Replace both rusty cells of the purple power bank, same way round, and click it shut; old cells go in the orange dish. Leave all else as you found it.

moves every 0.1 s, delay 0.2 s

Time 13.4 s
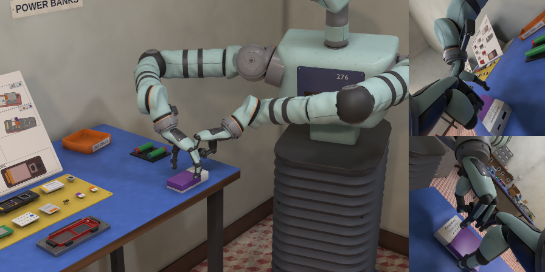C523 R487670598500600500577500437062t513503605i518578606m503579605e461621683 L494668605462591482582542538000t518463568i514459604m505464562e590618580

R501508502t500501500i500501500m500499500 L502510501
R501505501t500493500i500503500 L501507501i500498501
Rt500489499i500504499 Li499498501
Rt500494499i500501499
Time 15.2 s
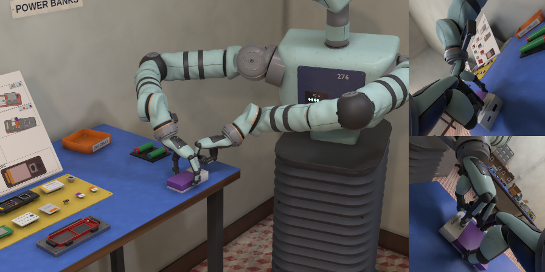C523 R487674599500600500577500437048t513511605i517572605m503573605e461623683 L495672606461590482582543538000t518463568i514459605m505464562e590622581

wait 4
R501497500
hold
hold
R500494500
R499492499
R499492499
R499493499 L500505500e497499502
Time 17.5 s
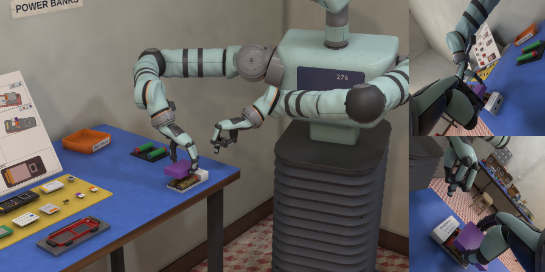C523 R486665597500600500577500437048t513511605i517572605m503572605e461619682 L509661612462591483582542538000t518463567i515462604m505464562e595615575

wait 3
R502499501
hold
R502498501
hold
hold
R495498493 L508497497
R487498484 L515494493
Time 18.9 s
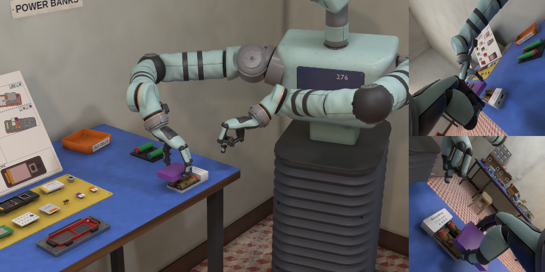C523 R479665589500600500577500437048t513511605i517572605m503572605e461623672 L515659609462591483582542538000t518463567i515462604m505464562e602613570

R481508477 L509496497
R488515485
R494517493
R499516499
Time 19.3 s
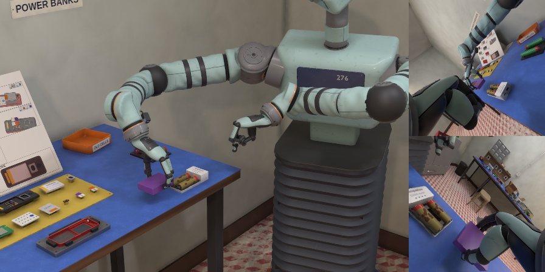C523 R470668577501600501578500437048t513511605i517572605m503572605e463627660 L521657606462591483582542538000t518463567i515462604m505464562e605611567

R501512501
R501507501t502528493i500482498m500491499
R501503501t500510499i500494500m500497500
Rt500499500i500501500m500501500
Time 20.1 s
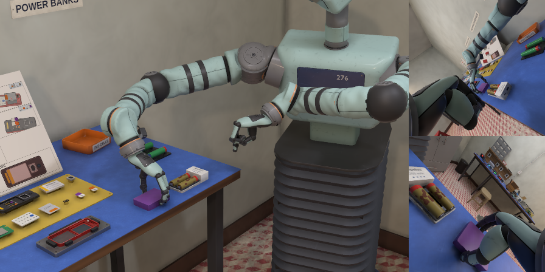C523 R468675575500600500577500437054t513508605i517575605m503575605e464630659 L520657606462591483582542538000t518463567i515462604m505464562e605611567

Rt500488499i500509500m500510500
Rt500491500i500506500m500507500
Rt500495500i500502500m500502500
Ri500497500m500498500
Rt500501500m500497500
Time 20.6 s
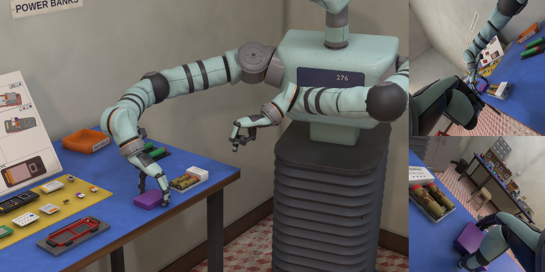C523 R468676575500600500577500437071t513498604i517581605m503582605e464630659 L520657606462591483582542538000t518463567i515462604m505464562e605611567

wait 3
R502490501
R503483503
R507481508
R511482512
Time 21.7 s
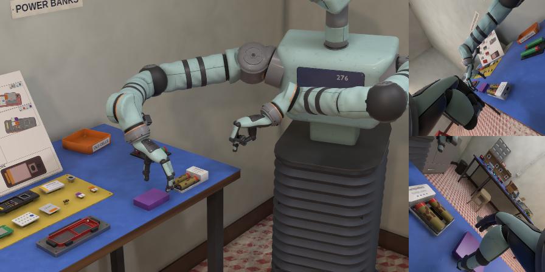C523 R472667580499600500577501437068t513499604i517579605m503580605e462625665 L520657606462591483582542538000t518463567i515462604m505464562e605611567

hold
hold
Rt500499500i500502500m500495499
Rt500496500i498505500m501477493
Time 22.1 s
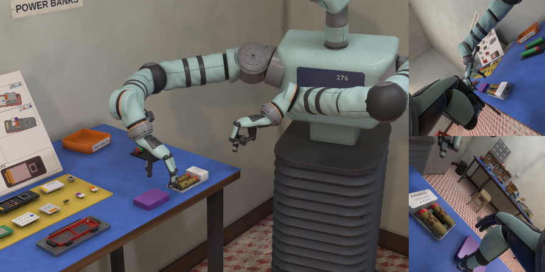C523 R473666581500600500577500437068t513499604i517579605m503580605e462625666 L520657606462591483582542538000t518463567i515462604m505464562e605611567

Rt500493499i496508499m501461475
Rt500492499i496507499m502464462
Rm501480466
Rm500494482
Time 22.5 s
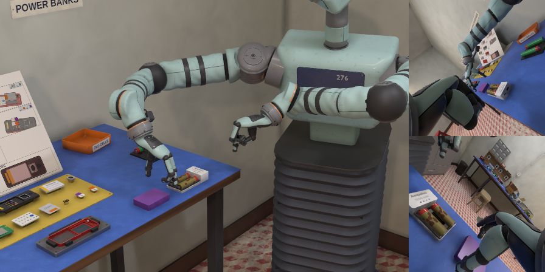C523 R473666581500600500577500437060t512493604i514588604m504542582e462625666 L520657606462591483582542538000t518463567i515462604m505464562e605611567

Rm501499493
hold
R502498502t500502501i499497501
R507500510498500498500t500508501i499492499
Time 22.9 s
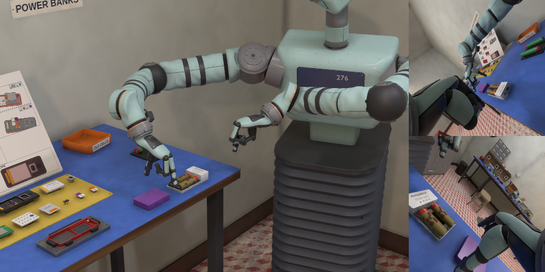C523 R473666581500600500577500437060t512490603i513587604m505536563e462625666 L520657606462591483582542538000t518463567i515462604m505464562e605611567

R513501520495500495500t501510498i500488493
R519502530494500492500t500512494i500488489e500506536
R522504536493500491500i500490488
R519504531494500493500i500491492
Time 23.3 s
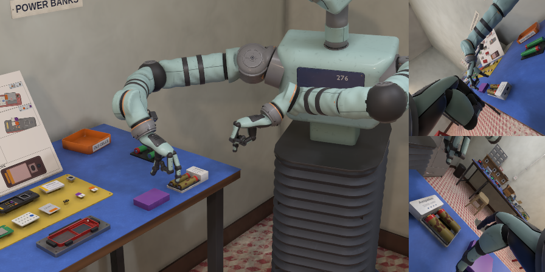C523 R479667591508599493577489437038t513504602i513572597m506536563e461626677 L520657606462591483582542538000t518463567i515462604m505464562e605611567

R514502522496500494500t497498492i501490496
R508500511i501491499
Rt499499488i501489500
Rt500506492i501495500
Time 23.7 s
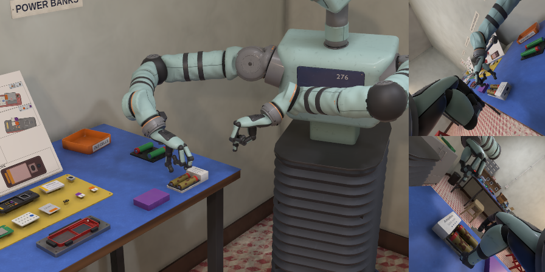C523 R484669598515598487576481438029t514508598i514562591m506536563e462625689 L521657606462591483582542538000t518463567i515462604m505464562e605611567

Rt501510495i501495500
Rt500510497i500498500
Rt501510499
Rt500505500i500499500
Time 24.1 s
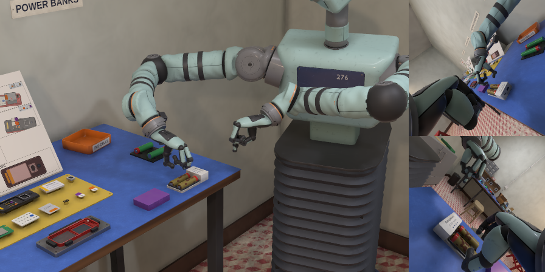C523 R484669598515598488576481438017t514516591i515555592m506536563e462625689 L520657606462591483582542538000t518463567i515462604m505464562e605611567

R501499501t500500499i501496499m500500499
Rt500499500i500499500m499500500
Rt501503500i500501500
R501502501499500500500
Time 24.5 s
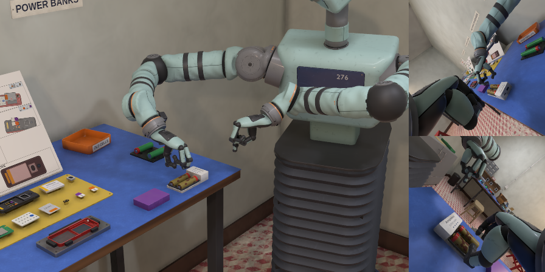C523 R484669598515598488576481438012t514520590i515552591m505536562e462625689 L520657606462591483582542538000t518463567i515462604m505464562e605611567

R501512501499499500500t501505500
R501518501t500502499i500497499m500500499
R501517501t499500500i499500500m501500500
R501512501t500501500
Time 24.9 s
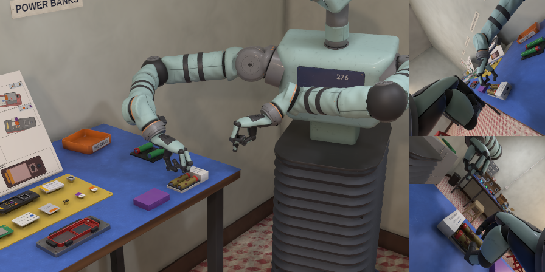C523 R484675599516598487576480439008t515524590i515553591m505536562e463628688 L520657606462591483582542538000t518463567i515462604m505464562e605611567

R501505501i500501500m500500501
R501501501500500500500
Ri500500501
Rt500499500i500496501
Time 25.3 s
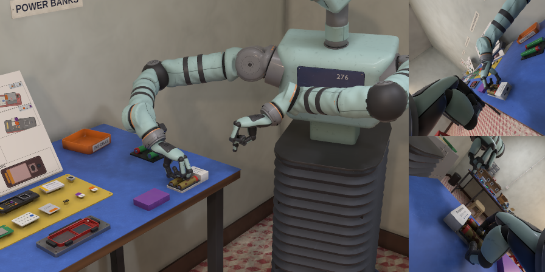C523 R484677599516598487576479439008t515524591i515554591m505536563e463630688 L521657606462591483582542538000t518463567i515462604m505464562e605611567

hold
Ri501495500
Rt500502499i500499499m500500499
Rt500506498i500497498m500500498
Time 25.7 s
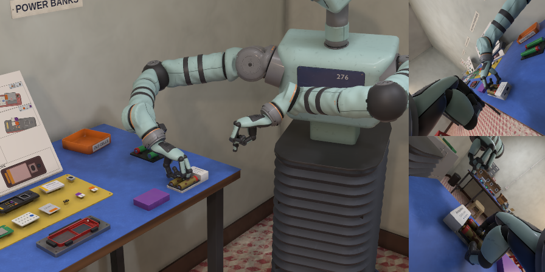C523 R484677598516598486576479439008t515523591i515552592m505536563e463630688 L521657606462591483582542538000t518463567i515462604m505464562e605611567

Rt500508497i501494497m500500497
Rt500509497i501493497m500500497
Rt501508497m500500497
Rm500500497
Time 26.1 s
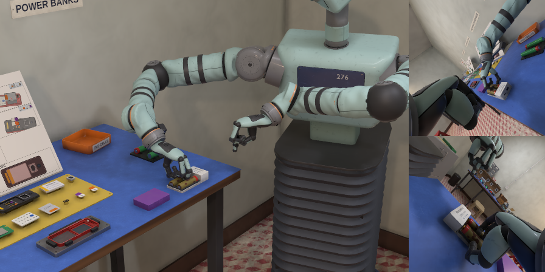C523 R484677599516598486576479439008t514524591i515553591m505536559e463630688 L521657606462591483582542538000t518463567i515462604m505464562e605611568

hold
Rm500500497
hold
Rm500500497
hold
Rm500501498
hold
Rm500501499
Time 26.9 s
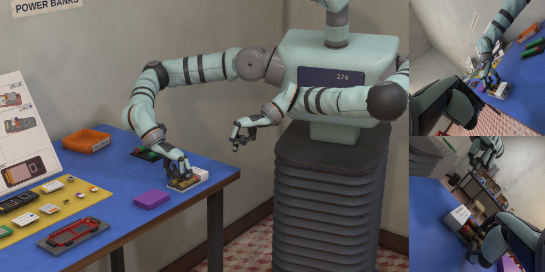C523 R484677599516598487576479439008t515524591i515553591m505537553e463630688 L521657606462591483582542538000t518463567i515462604m505464562e605611567

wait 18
Rt501509496
hold
hold
hold
hold
hold
hold
hold
hold
hold
hold
hold
hold
hold
hold
R502500501
R501497501
R501494501
R502491501i501493497
R501490502
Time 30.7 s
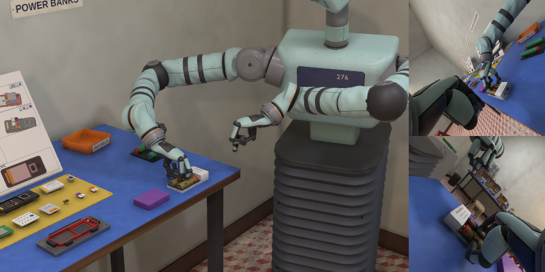C523 R483677599516598487576479439006t515526590i515552591m505538553e463629688 L520657606462591483582542538000t518463567i515462604m505464562e605611567

R499493503t500507497
R497496504
R496498504
R497500504
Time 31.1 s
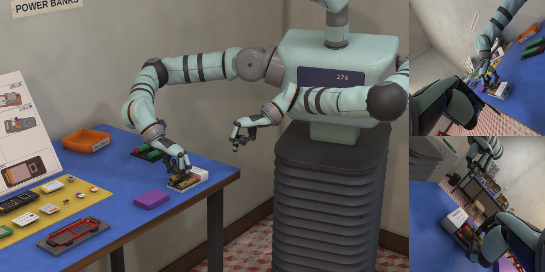C523 R483674599516598487576480439006t515526590i515552591m505538553e463627689 L521657606462591483582542538000t518463567i515462604m505464562e605611567

R500501502
R501502501t500504498i501496498
Rt500501500i500499500
R501502501t500499500i500501500
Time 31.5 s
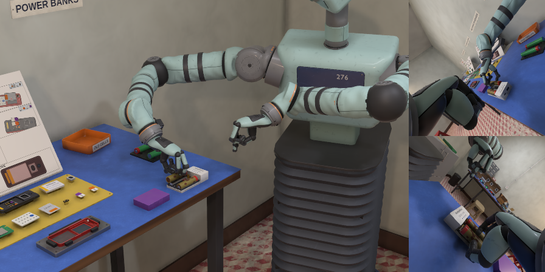C523 R482675600516598487576479439006t515526590i515552591m505538553e463628690 L520657606462591483582542538000t518463567i515462604m505464562e605611567

R502503500t500498500i500502500
R502503500t500497501i500502500
Rt500497500i500502500
R501500501
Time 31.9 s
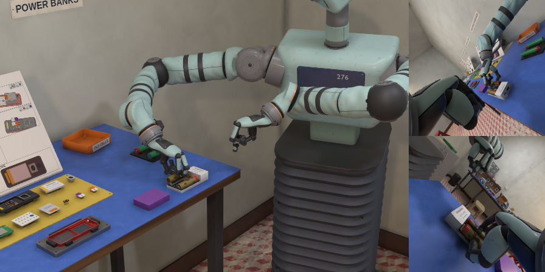C523 R482676600516598487576480439008t515525590i515554591m505538553e463628690 L520657606462591483582542538000t518463567i515462604m505464562e605611567

Rt500505500m500499510
Rt500505500
Rt500504500
Rt500502500
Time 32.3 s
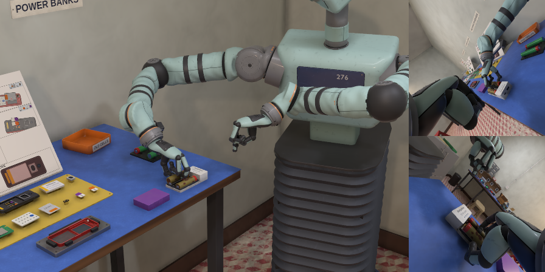C523 R482676600516598487576480439008t515525590i515556592m505536558e463629690 L520657606462591483582542538000t518463567i515462604m505464562e605611568

Rt500499499i500497499
Rt500502498i500494498m500500498
Rt500505497i501492497m500500497
hold
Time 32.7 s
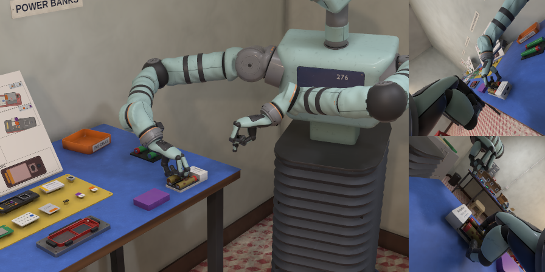C523 R482677600516598487576480439006t515527590i515555591m505536562e463629690 L520657606462591483582542538000t518463567i515462604m505464562e605611567

R502495501t501506498i501494498m500500497
R502486501
R501480501i501494498m500500497
R501479501t501507497
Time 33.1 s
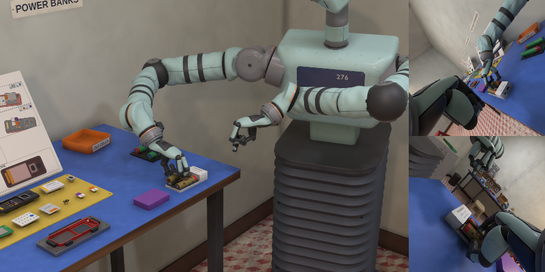C523 R482675600516598487576480439005t515527590i515553591m505536559e463627690 L520657606462591483582542538000t518463567i515462604m505464562e605611567

R502482500
R501490500i501493497m500500498
R501496501
hold
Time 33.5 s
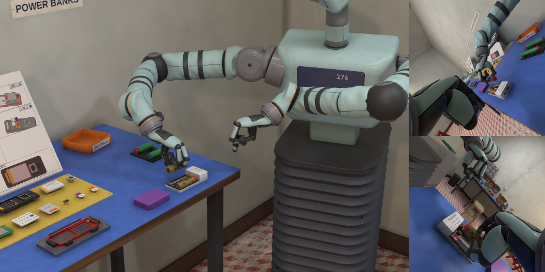C523 R482668600516598487576480439005t515527590i515553591m505536556e462624690 L521657606462591483582542538000t518463567i515462604m505464562e605611567

Rm500501498
R498497503500503500500
R489495511500508500500
R479492521500515500500e506483528
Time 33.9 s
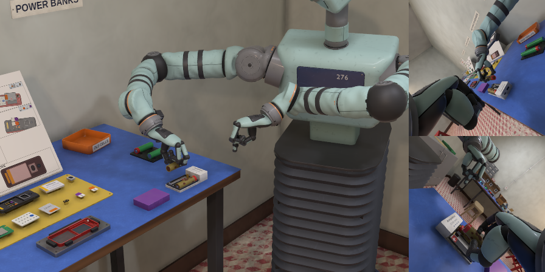C523 R482668600516598487576480438005t515527590i515553591m505537554e462623691 L520657606462591483582542538000t518463567i515462604m505464562e605611567

R471490529500521500500e510487537 Le500501500
R465490533501525501500e513496541 Le500501499
R462491535501526501500
R460491535501526500500
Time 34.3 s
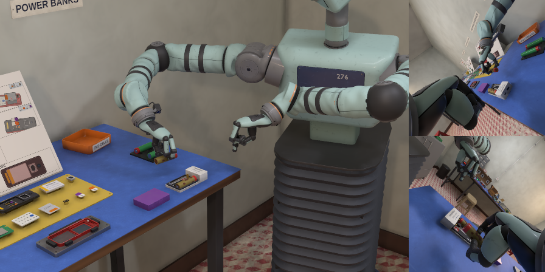C523 R468664611511598483553480418005t515527590i515553591m505538553e467618707 L521657606462591483582542538000t518463567i515462604m505464562e605611567

R460493536501526500500
R460495536501527501500
R460497536501528501500
R460498536501528500500
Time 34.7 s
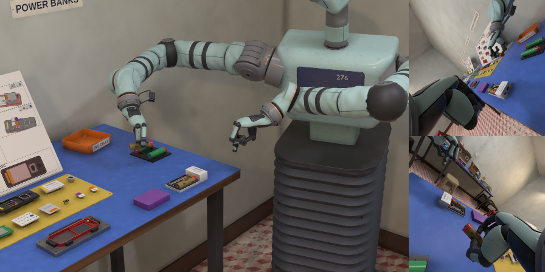C523 R452662625504598481521480404005t515527590i515553591m505538553e474620722 L520657606462591483582542538000t518463567i515462604m505464562e605611567

R460500536501527500500
R460503536501527500500
R460504535501526501500
R460505535501526501500
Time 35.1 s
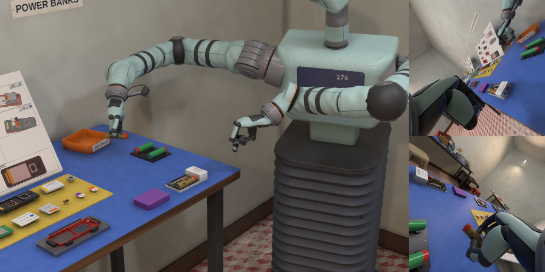C523 R433662640497598482480481404005t515527590i515553591m505538553e480620731 L520657606462591483582542538000t518463567i515462604m505464562e605611567

R461507534501527500500
R465507531501525500500
R474505524501520501500
R483503516500513501500e498505498
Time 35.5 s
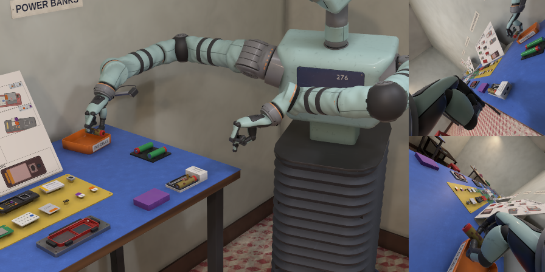C523 R415665655491599485445483419005t515527590i515553591m505538553e482618733 L520657606462591483582542538000t518463567i515462604m505464562e605611567

R493501508500506501500e499506499
Re498503498
hold
hold
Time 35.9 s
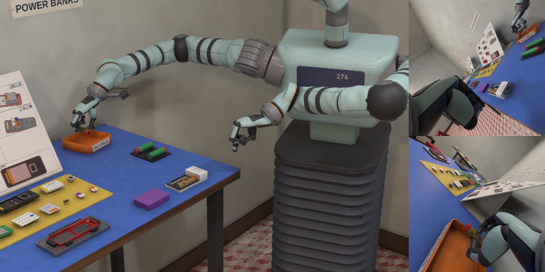C523 R408667660488598487432483428005t515527590i515553591m505538553e482620733 L520657606462591483582542538000t518463567i515462604m505464562e605611567

R498507502
R496515504
R497517503
R498517502
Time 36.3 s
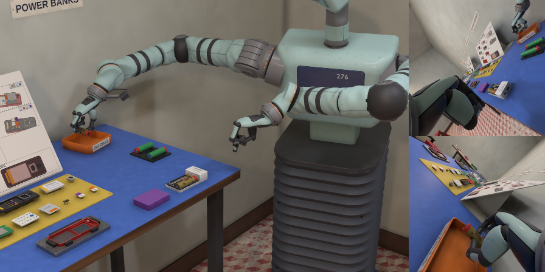C523 R407670661488598487432483428005t515527590i515553591m505538553e481622732 L521657606462591483582542538000t518463567i515462604m505464562e605611567

R500513502
R501508501t500505498i501495498
R502503500t500502499i500498499
Rt500499500i500501500
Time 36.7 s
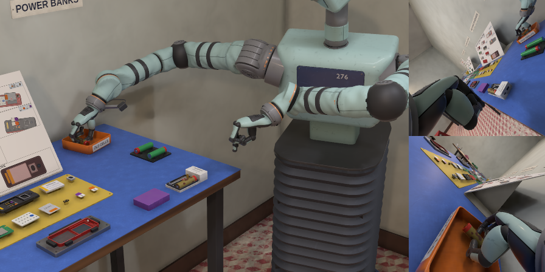C523 R406677661488598487433483428005t515527590i515553591m505538553e481625731 L520657606462591483582542538000t518463567i515462604m505464562e605611567

Rt500499500i500501500
R501499501t500498500i500502500
Rt500498500i500502500
Rt500498500
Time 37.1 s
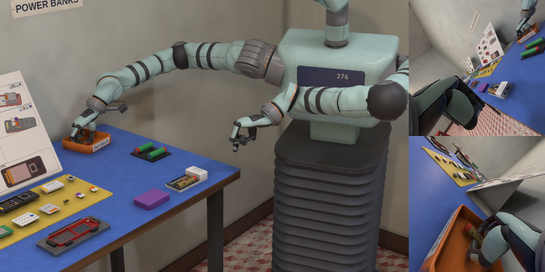C523 R406678661488598488433482428007t515526590i515555591m505538553e481625731 L521657606462591483582542538000t518463567i515462604m505464562e605611567

hold
R501496500t500498500m500499504
R501488500m500499506
R503479500m500499506
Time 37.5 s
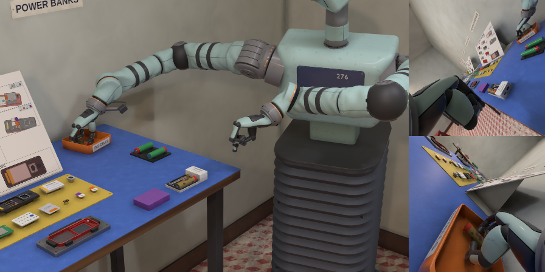C523 R406678661488598487432482428010t515524590i515557591m505537553e481625731 L520657606462591483582542538000t518463567i515462604m505464562e605611567

R508475496m500500505
R513475491t500499501e501492502
R515479490e501504501
R513485492m500500501e502518500
